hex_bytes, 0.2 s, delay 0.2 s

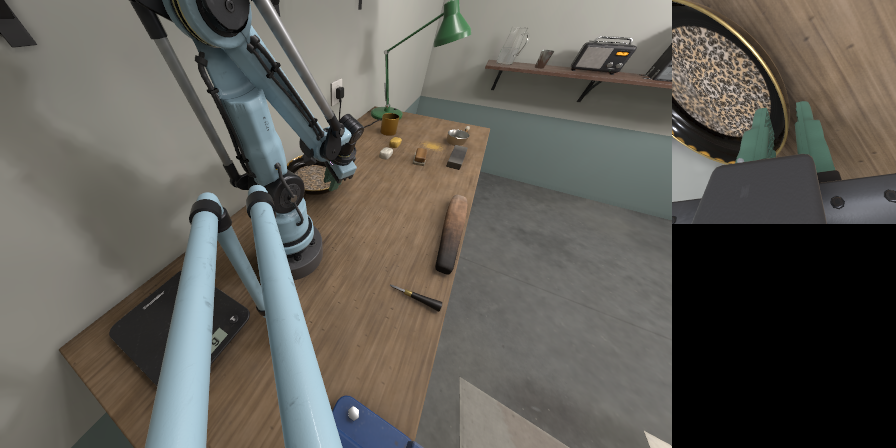R -15 411 574, -22 92 33, 51 39 -77, 22. Camera 468, 0 72 69, 100 0 0

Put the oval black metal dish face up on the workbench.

7F97F986C800800800C34
